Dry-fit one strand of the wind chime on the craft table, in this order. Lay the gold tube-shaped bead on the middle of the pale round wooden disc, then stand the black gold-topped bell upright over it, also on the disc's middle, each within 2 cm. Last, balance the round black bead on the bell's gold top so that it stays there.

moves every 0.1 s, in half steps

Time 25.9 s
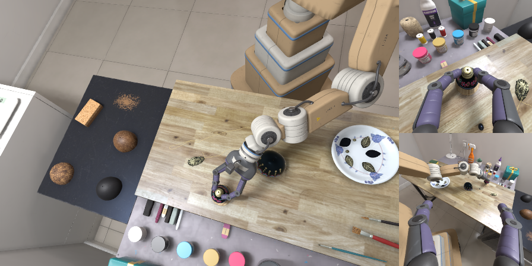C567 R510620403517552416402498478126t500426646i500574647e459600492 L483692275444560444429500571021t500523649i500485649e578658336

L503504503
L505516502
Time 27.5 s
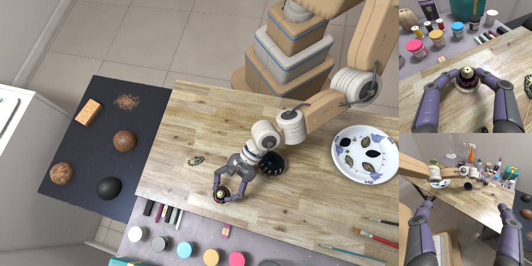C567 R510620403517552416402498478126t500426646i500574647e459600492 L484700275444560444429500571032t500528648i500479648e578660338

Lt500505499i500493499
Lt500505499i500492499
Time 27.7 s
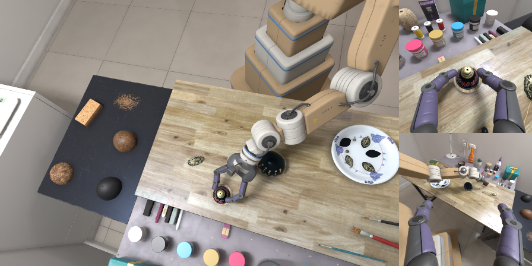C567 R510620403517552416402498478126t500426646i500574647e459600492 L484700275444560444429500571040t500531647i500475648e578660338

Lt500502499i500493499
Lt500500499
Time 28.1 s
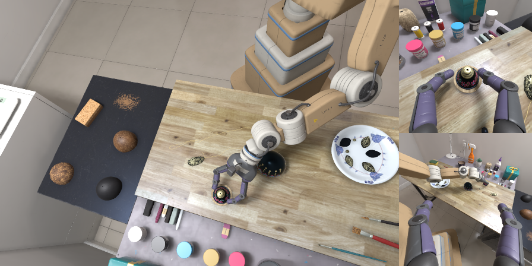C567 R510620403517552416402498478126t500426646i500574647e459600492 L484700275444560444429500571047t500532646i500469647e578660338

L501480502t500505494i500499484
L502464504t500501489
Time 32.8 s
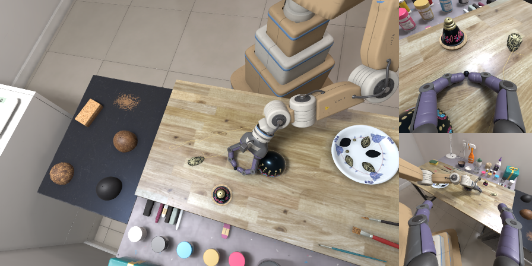C567 R510620403517552416402498478126t500426646i500574647e459600492 L495709296445567450433500574006t500513630i500491631e592667343

L501478502t500497498i500505497
L500468500
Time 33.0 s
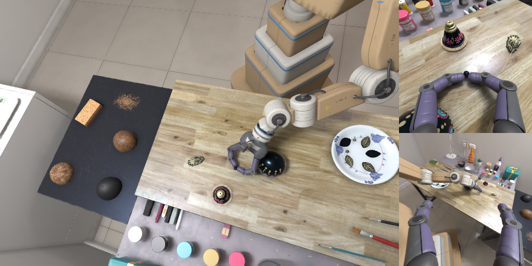C567 R510620403517552416402498478126t500426646i500574647e459600492 L495707296445567449433500574006t500513630i500491631e593666342

L497458497i500505498
L490442487500498500500i500504498
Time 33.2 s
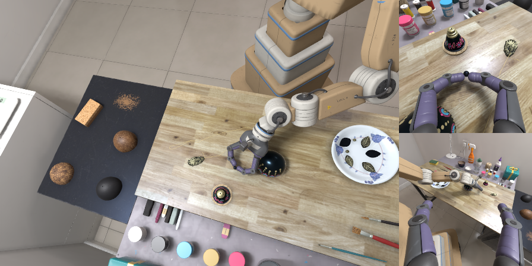C567 R510620403517552416402498478126t500426646i500574647e459600492 L494703295445566449433500574006t500513630i500491631e592666342

L484430474500496500500
L471438454500496500500t500498499
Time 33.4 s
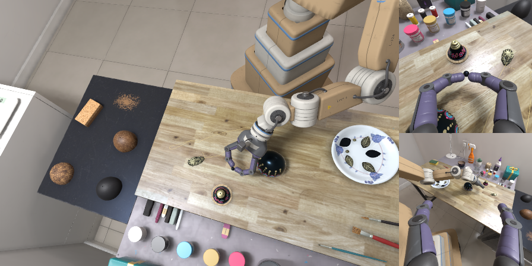C567 R510620403517552416402498478126t500426646i500574647e459600492 L492696292446566449432500573006t500513630i500491631e588665341

L462454438500496500500e434466474
L464474442500496500500e443462475
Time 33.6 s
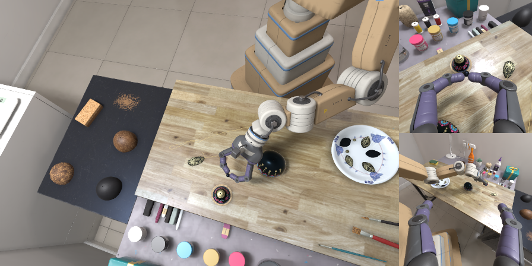C567 R510620403517552416402498479126t500426646i500574647e459600492 L488691285446567448431500572006t500513630i500491631e581661339

L471488449500496500500
L480498465
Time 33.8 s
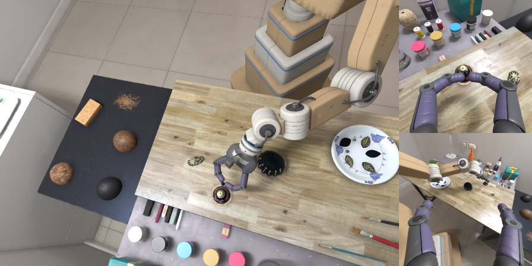C567 R510620403517552416402498479126t500426646i500574647e459600492 L484691279447567447429500571006t500513630i500491631e576658337

L486502478
L492502486
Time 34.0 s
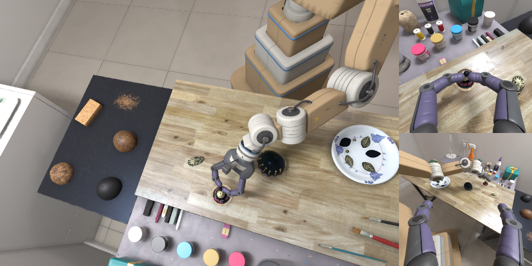C567 R510620403517552416402498479126t500426646i500574647e459600492 L483691276447567447429500571006t500513630i500491631e574656336

L496502491
L498502496
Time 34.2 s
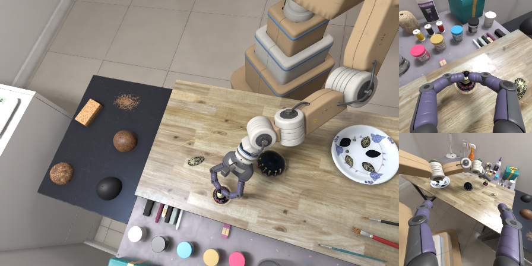C567 R510620403517552416402498478126t500426646i500574647e459600492 L482692275447567447429500571006t500513630i500491631e573656336

L498500501
L499498503
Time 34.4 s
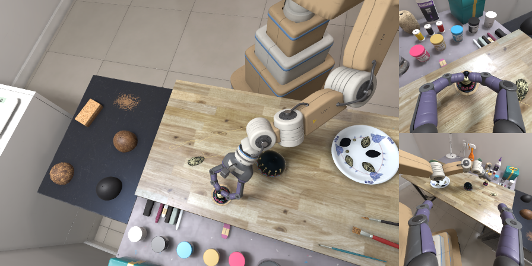C567 R510620403517552416402498478126t500426646i500574647e459600492 L482692274447567447429500571006t500513630i500491631e573655336

hold
hold
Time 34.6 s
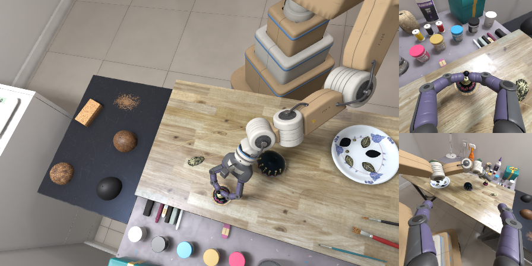C567 R510620403517552416402498478126t500426646i500574647e459600492 L482692274447567447429500571006t500513630i500491631e573655336

L503504503
L505512502i500503498
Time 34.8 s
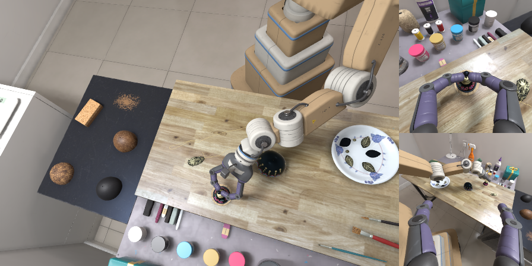C567 R510620403517552416402498478126t500426646i500574647e459600492 L482694274447567447429500571006t500513630i500491631e573656336

L505512502
L503508503t500499499
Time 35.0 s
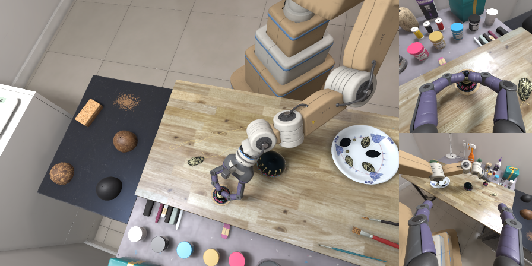C567 R510620403517552416402498478126t500426646i500574647e459600492 L482695274447567447429500571006t500513630i500491631e573656336

L502506504i500502499
L502502504
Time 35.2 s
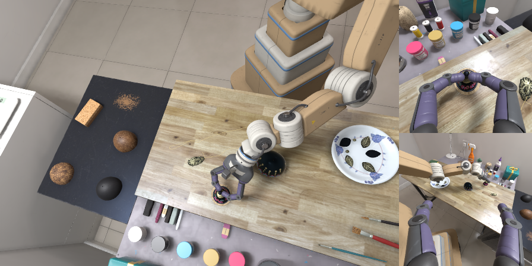C567 R510620403517552416402498478126t500426646i500574647e459600492 L482696274447567447429500571006t500513630i500491631e573656336

L502500504
L502500504
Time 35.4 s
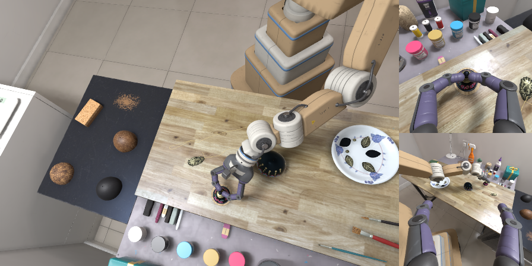C567 R510620403517552416402498478126t500426646i500574647e459600492 L482697274447567447429500571006t500513630i500491631e573656336

hold
hold
hold
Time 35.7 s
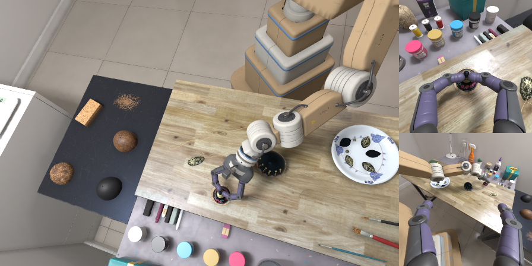C567 R510620403517552416402498478126t500426646i500574647e459600492 L482697274447567447429500571006t500513630i500491631e573656336

Lt500499500i500501500
Lt500499500i500501500
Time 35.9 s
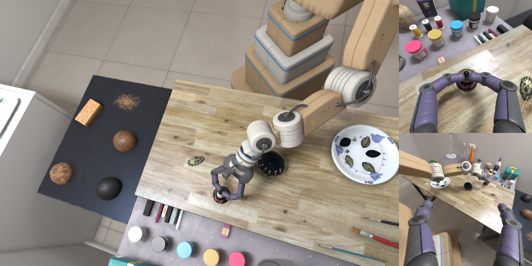C567 R510620403517552416402498478126t500426646i500574647e459600492 L482697274447567447429500571006t500513630i500491631e573656336

Lt500502500i500498500
Lt500503500i500497500
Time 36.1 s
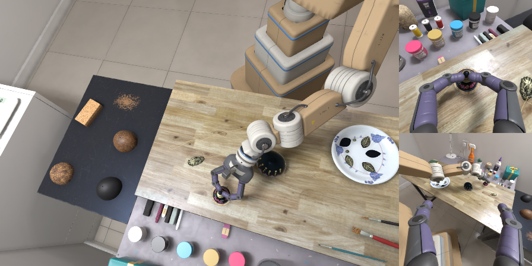C567 R510620403517552416402498478126t500426646i500574647e459600492 L482697274447567447429500571007t500514630i500490631e573656336

Lt500502500i500496500
Lt500499500
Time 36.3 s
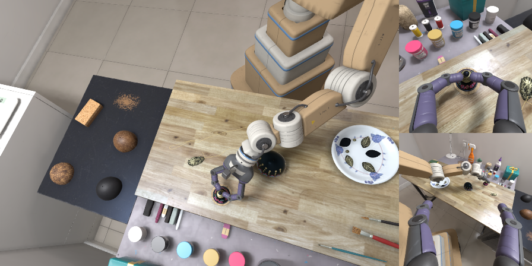C567 R510620403517552416402498478126t500426646i500574647e459600492 L482697274447567447429500571011t500515630i500488631e573656336

hold
Li500499499
Li500500499
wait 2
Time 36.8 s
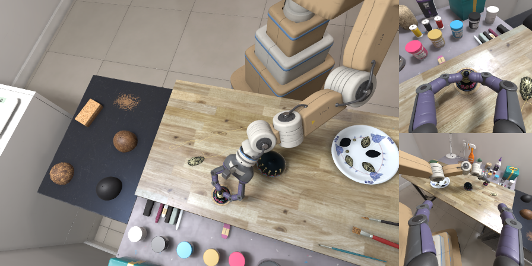C567 R510620403517552416402498478126t500426646i500574647e459600492 L482697274447567447429500571010t500514630i500487631e573656336

L501494502t500512501i500488500
L501492502t500518500i500482500
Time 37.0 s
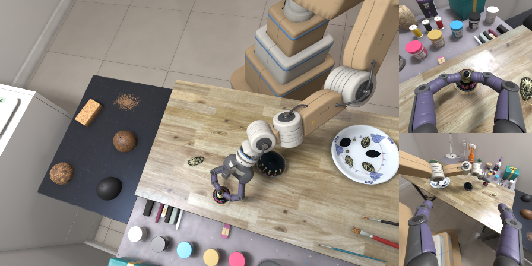C567 R510620403517552416402498478126t500426646i500574647e459600492 L482697274447567447429500571022t500520631i500482631e573656336

L502486504
L503480503
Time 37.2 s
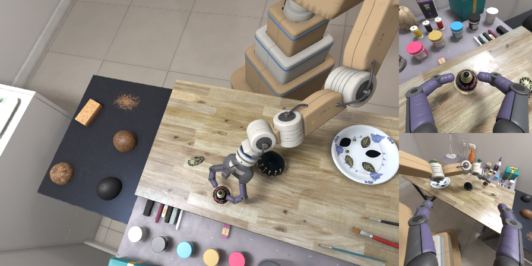C567 R510620403517552416402498478126t500426646i500574647e459600492 L482695274447567447429500571043t500530630i500471631e573656336

L505472502
L511462504
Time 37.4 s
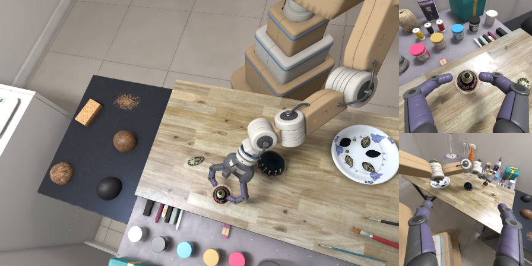C567 R510620403517552416402498478126t500426646i500574647e459600492 L483692274447567447429500571046t500532630i500469631e574656336

L526452508
L547446512e530504493
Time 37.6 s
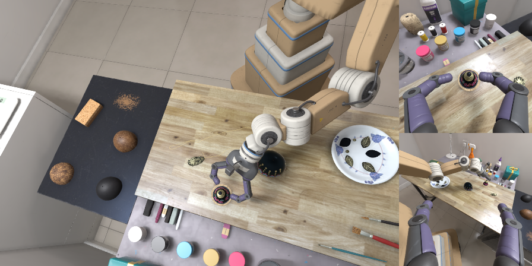C567 R510620403517552416402498478126t500426646i500574647e459600492 L486687275447567447429500571046t500532630i500469631e575657336

L570456515e544512496
L583468516e547526512
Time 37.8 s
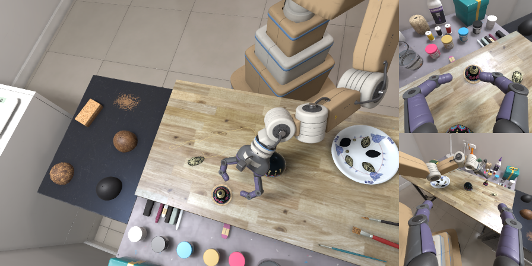C567 R510620403517552416402498478126t500426646i500574647e459600492 L495683277447566447429500571046t500532630i500469631e581658335

L574482514e530530524
L555492511
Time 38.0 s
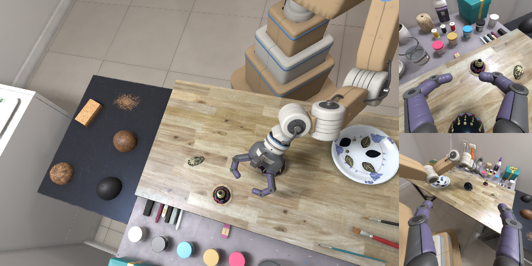C567 R510620403517552416402498478126t500426646i500574647e459600492 L502682278447566447429500571046t500532630i500469631e585662338

L530496509
hold
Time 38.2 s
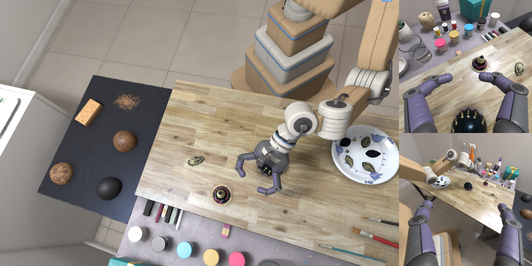C567 R510620403517552416402498478126t500426646i500574647e459600492 L504682278447566447429500571046t500532630i500469631e587663339

L503498501
hold
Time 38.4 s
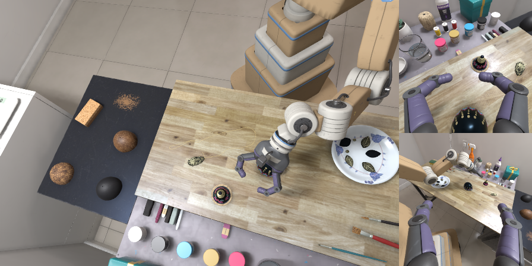C567 R510620403517552416402498478126t500426646i500574647e459600492 L504682278447567447429500571046t500532630i500469631e587663339

hold
hold
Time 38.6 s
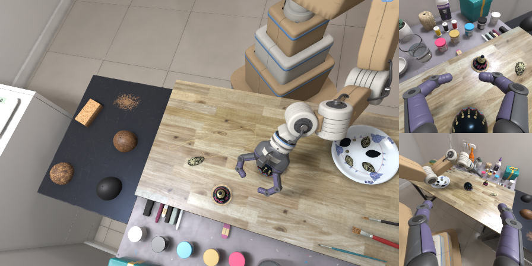C567 R510620403517552416402498478126t500426646i500574647e459600492 L505682278447567447429500571046t500532630i500469631e587663339

hold
hold
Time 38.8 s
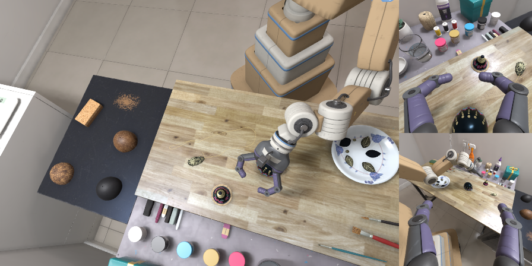C567 R510620403517552416402498478126t500426646i500574647e459600492 L504682278447567447429500571046t500532630i500469631e587663339

hold
hold
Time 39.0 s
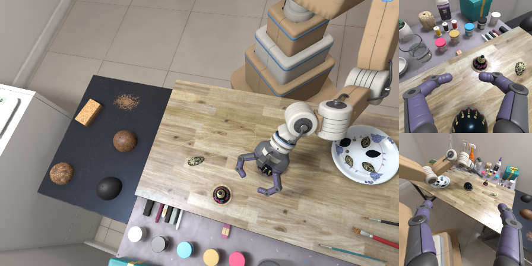C567 R510620403517552416402498478126t500426646i500574647e459600492 L504682278447567447429500571046t500532630i500469631e587663339

done
